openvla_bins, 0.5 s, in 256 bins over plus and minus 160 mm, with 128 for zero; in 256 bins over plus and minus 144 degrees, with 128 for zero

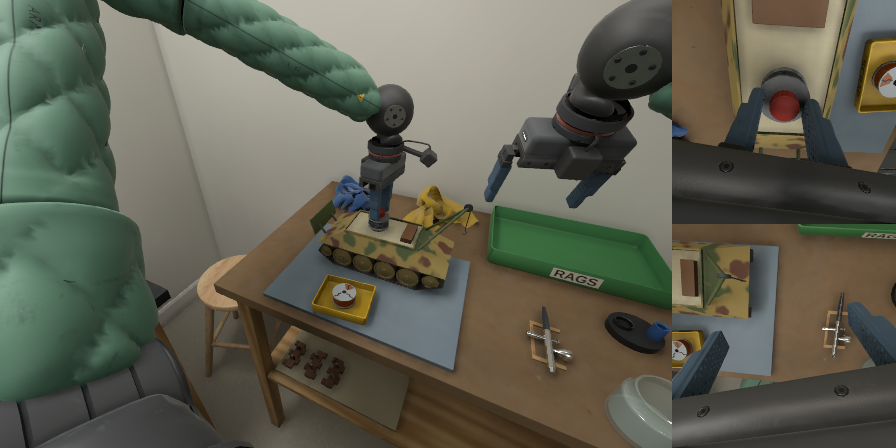R 301 -44 447, 6 59 80, 99 9 -14, 110. L 97 -31 642, 0 83 55, -59 45 -67, 36. Camera 476, 0 -83 -55

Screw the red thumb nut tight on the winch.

128 128 128 128 128 128 254 128 128 128 128 128 128 0
